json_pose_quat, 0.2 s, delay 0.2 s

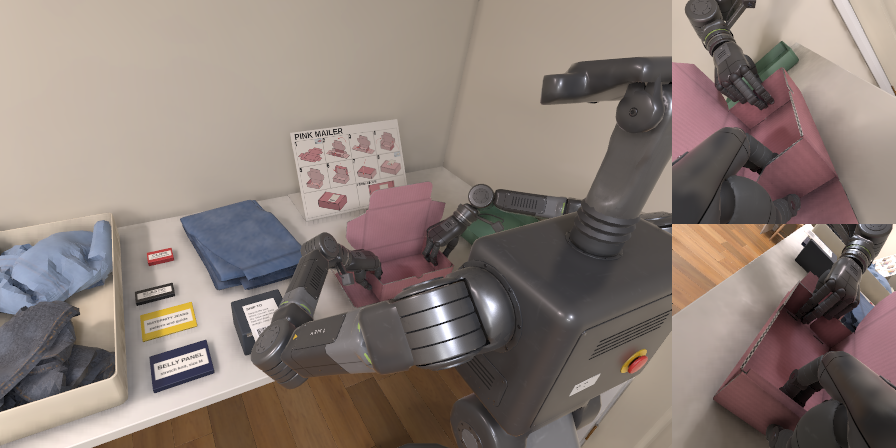R 453 -179 35, 5 4 -100, 1 100 4, 6, tips 17 36 123, 23 57 123, 6 58 122, -10 44 56, -21 41 51. L 446 46 19, 2 -26 -96, -4 96 -26, 0, tips 17 -42 123, 25 -53 126, 8 -53 126, -10 -43 56, -21 -41 51. Base. Camera -253 503 791, 74 -36 -57, -41 -91 5
{"right": {"position": [0.453, -0.179, 0.035], "rotation": [0.023, 0.008, 1.000, 0.020], "gripper": 0.006, "thumb": [0.017, 0.036, 0.123], "index": [0.023, 0.057, 0.123], "middle": [0.006, 0.058, 0.122], "ring": [-0.010, 0.044, 0.056], "little": [-0.021, 0.041, 0.051]}, "left": {"position": [0.446, 0.046, 0.019], "rotation": [0.006, -0.021, 0.991, -0.133], "gripper": 0.000, "thumb": [0.017, -0.042, 0.123], "index": [0.025, -0.053, 0.126], "middle": [0.008, -0.053, 0.126], "ring": [-0.010, -0.043, 0.056], "little": [-0.021, -0.041, 0.051]}, "base": [0.000, 0.000, 0.000]}

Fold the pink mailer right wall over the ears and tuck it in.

{"right": {"position": [0.450, -0.180, 0.014], "rotation": [0.004, 0.012, 1.000, 0.018], "gripper": 0.000, "thumb": [0.018, 0.055, 0.117], "index": [0.023, 0.055, 0.122], "middle": [0.006, 0.059, 0.122], "ring": [-0.010, 0.043, 0.056]}, "left": {"position": [0.444, 0.047, 0.007], "rotation": [-0.007, -0.021, 0.991, -0.128], "thumb": [0.019, -0.069, 0.109], "index": [0.019, -0.035, 0.117], "middle": [0.005, -0.039, 0.117]}}
